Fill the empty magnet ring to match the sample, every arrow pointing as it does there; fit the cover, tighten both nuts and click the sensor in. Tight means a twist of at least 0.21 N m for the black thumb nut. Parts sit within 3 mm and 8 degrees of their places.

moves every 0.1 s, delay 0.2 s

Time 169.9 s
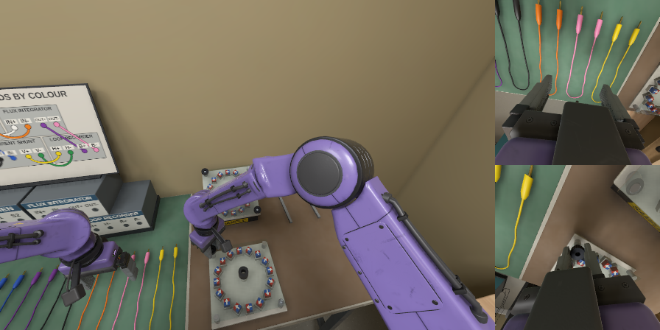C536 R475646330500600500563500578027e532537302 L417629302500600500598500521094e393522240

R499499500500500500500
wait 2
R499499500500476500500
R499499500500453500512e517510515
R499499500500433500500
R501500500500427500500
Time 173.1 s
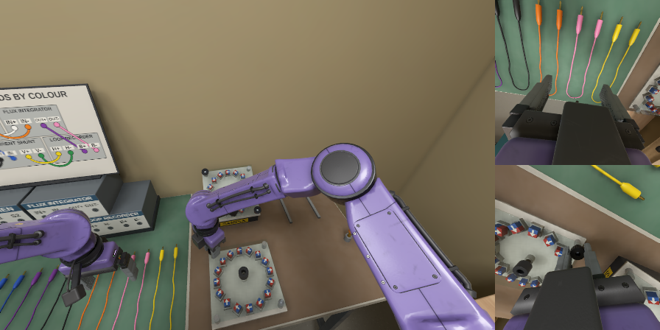C536 R475646330500600500434500575027e544547312 L417630302500600500598500521094e394522240

R499499500500574500500
R499499500500574500500
R499499500500566500500
R499499500500527500500
R499499500500482500512e507505507
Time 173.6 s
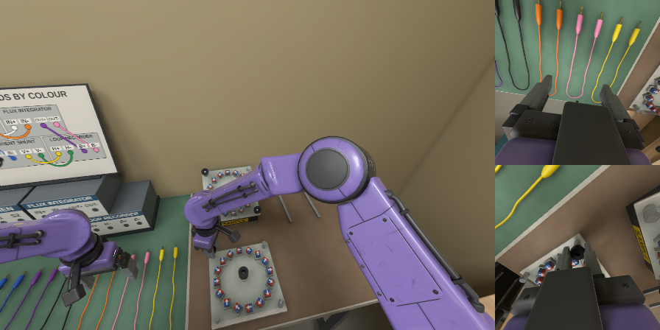C536 R475646330500600500531500595027e536539305 L417629302500600500598500521094e393522240

R499499500500446500500
R501500500500430500500
R502501501500426500500
R501500500500426500500e521521517
R500500500500426500500
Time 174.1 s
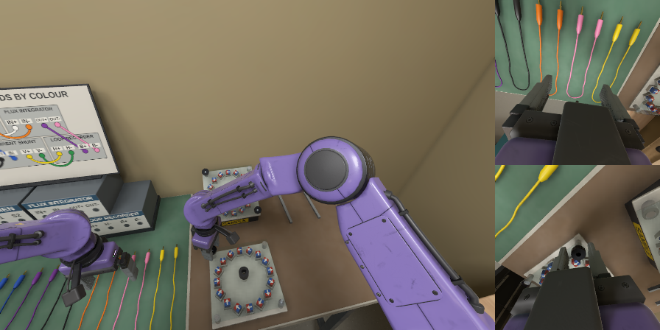C536 R475646330500600500517500599039e538540306 L417630302500600500598500521094e394522240

R500500500500427500500
R500500500500426500500e517523513
R500500500500427500500
R500500500500426500500
R500500500501427501500e514524510
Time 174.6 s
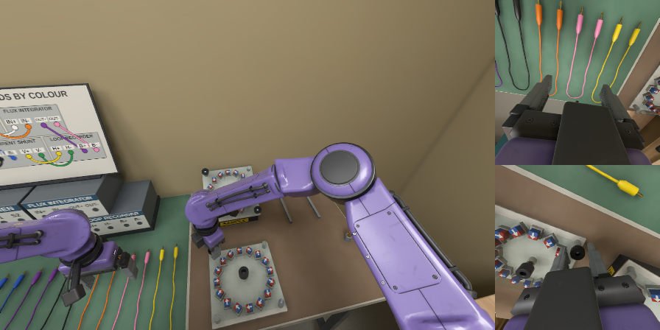C536 R475646330500600500423500564039e545549312 L417629302500600500598500521094e394522240

R500500500500426501500
R501500500500427501500
R501501500500426500500e510523506
R501500500501434500500
R500501500500472500500
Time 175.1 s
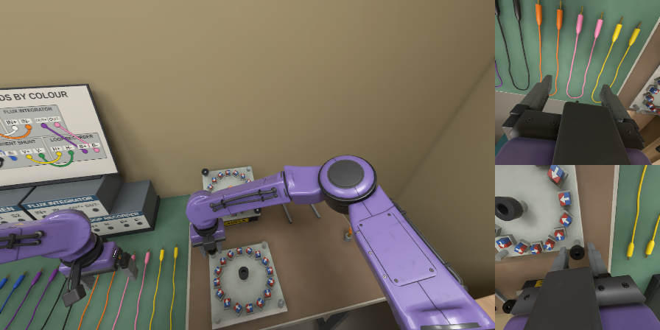C536 R475646330500600500406500466039e551558316 L417630302500600500598500521094e394522240

R500500500500518500461e498496499
R500500500500555500500
R500500500500570500500
R500500500500574500500e489479494
R500500500500574500500
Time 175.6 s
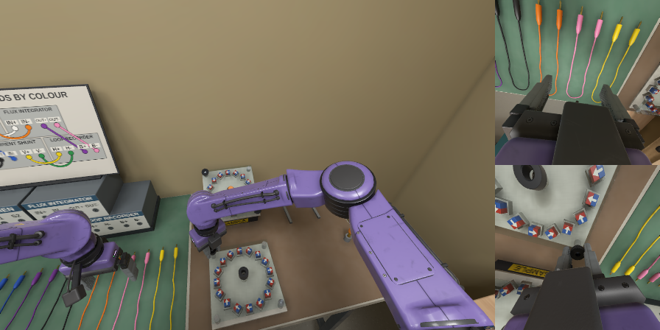C536 R475647330500600500419500442027e552561317 L417630302500600500598500521094e393522241

R500500500500574500500
R500500500500574499500e485477490
R500500500500574499500
R500500500500574499500
R500500500500574500500e482479487
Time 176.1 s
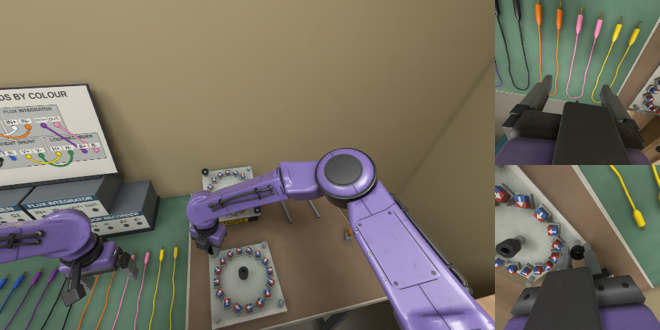C536 R475646330500600500409500541026e547551314 L417630302500600500598500521094e393522240

R500500500500573500500
R500499500500573500500
R500499500500573500500
R500499500500574500500e480484483
R500499500500570500500
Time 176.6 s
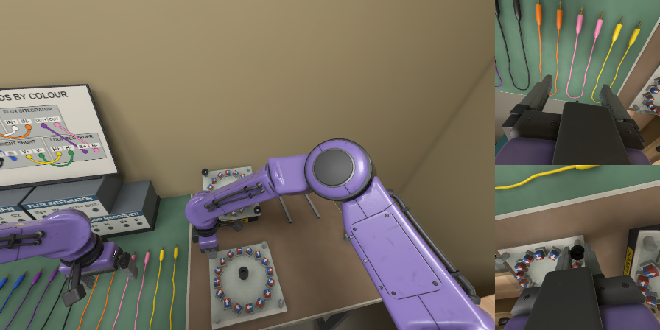C536 R475647330500600500490500599026e540543308 L417630302500600500598500521094e394522240

R499499500500551500500
R499499500499528500500
hold
hold
R500499500500500500500
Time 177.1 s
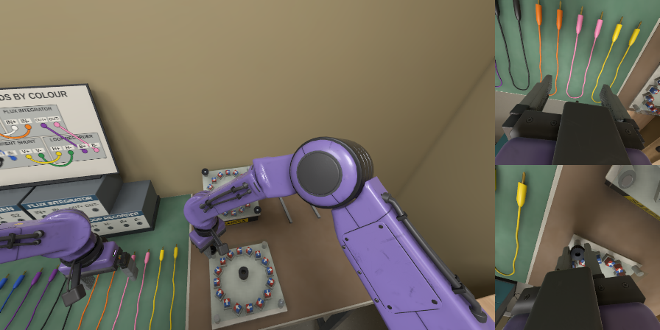C536 R475647330500600500568500573026e533537302 L417630302500600500598500521094e394522240

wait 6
R500498500
hold
hold
R500498500500477500500
R500498500500453500513
R500498500500434500500
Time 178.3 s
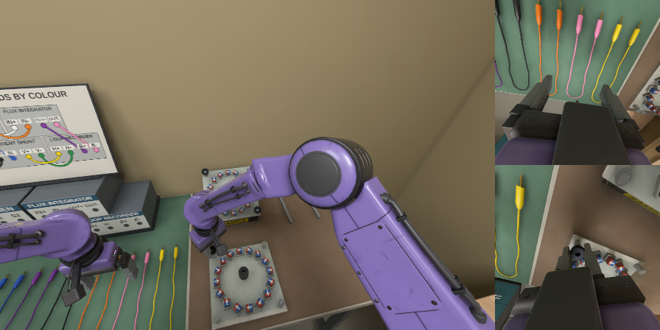C536 R475647330500600500569500572026e533537302 L417630302500600500598500521094e394522240

R500498500500428501500
R500500499500427500500e522520519
R500501499500426500500
R500501500500426500500
R500501500500426500500
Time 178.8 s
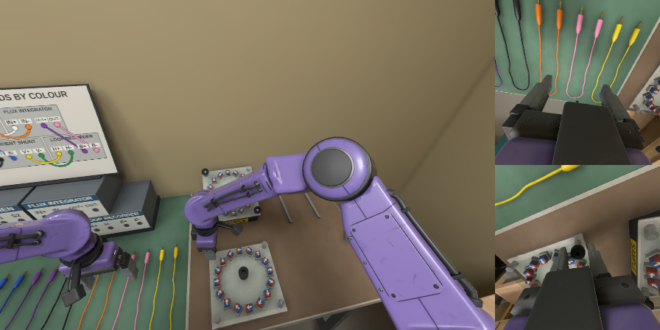C536 R475646330500600500486500599039e540542308 L417630302500600500598500521094e393522240

R500500500500426500500e517522512
R500500500500426500500
R501500500500427500500e516523510
R501500500500427500500
R500500500500427501500e514523508
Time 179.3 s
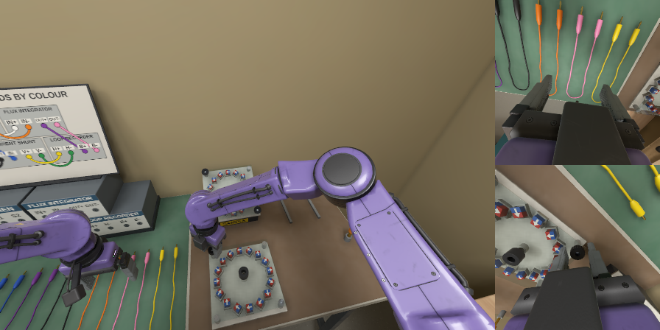C536 R475646330500600500407500537039e547551314 L417630302500600500598500521094e394522240

R500500500500426501500
R500500500500426501500e513523506
R500500500501434500500
R500500500500473500500
R500500500500518500461e498495499
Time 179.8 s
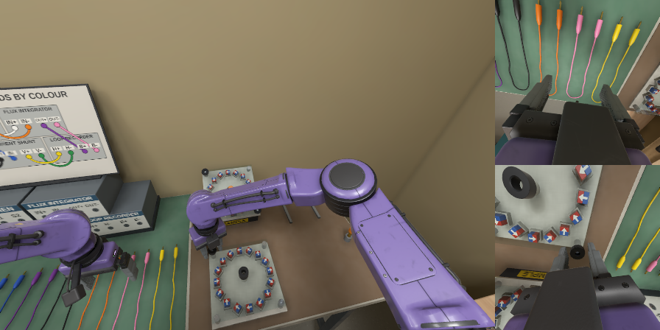C536 R475646330500600500421500438039e552560317 L417630302500600500598500521094e393522240

R500500500500554500500
R500500499500570500500e492483496
R500500500500574500500
R500500500500574500500
R500500500500574500500
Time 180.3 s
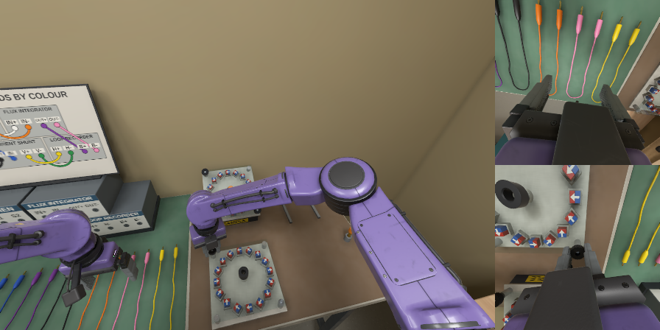C536 R475646330500600500405500470027e551559317 L417630302500600500598500521094e393522240

R500500500500574500500e486478491
R500500500500574500500
R500500500500574500500
R500500500500574500500e482479487
R500500500500574500500
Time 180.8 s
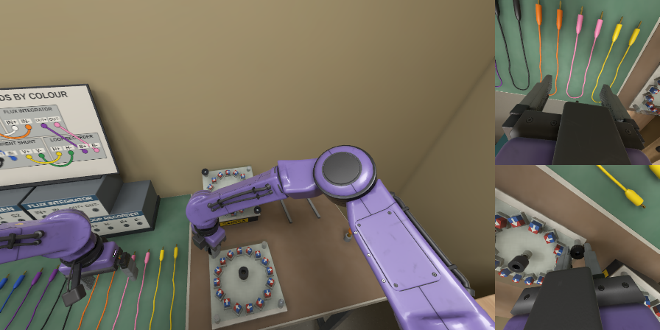C536 R475646330500600500426500567027e546550313 L417630302500600500598500521094e393522240

R499500500499573500500
R499500500499573500500
R499500500499573500500e479484483
R499500500500566500500
R499500500500528500500
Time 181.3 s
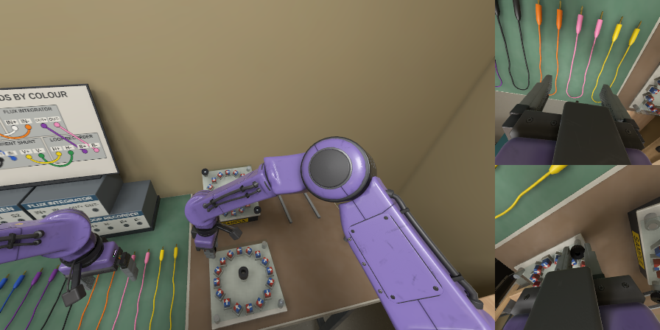C536 R475646330500600500521500598027e538541307 L417630302500600500598500521094e393522240

R499500500500483500512
R500500500500446500500e517514515
R500500500500430500500
R501500501500426500500
R501500500501426500500e520521517
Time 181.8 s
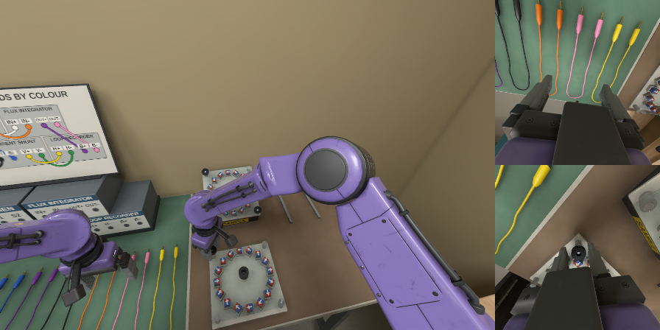C536 R475646330500600500527500596039e536539305 L417630302500600500598500521094e394522240

R501500500501426500500
R500500500501426500500
R500500500500426500500e517522512
R500500500500427500500
R500500500500427500500e515524510
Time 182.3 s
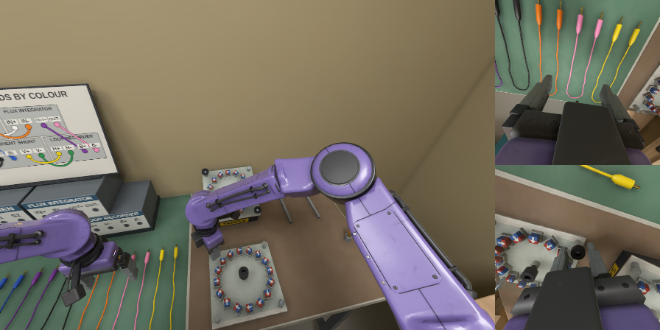C536 R475646330500600500430500571039e545548312 L417630302500600500598500521094e394522240

R500500500500427500500
R500500500500426500500
R500500500500426500500e512524507
R500500500500426501500
R500500500500434501500
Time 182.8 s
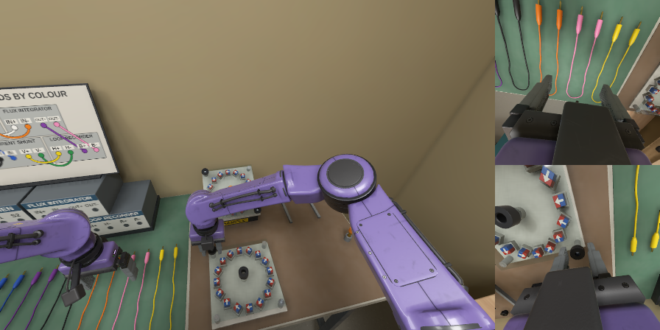C536 R475646330500600500403500476039e550557316 L417629302500600500598500521094e394522240

R501501500500473501500
R500500500500518500461e498496499
R500500500500554500500
R500500500500570500500
R500499500500574500500e489477494
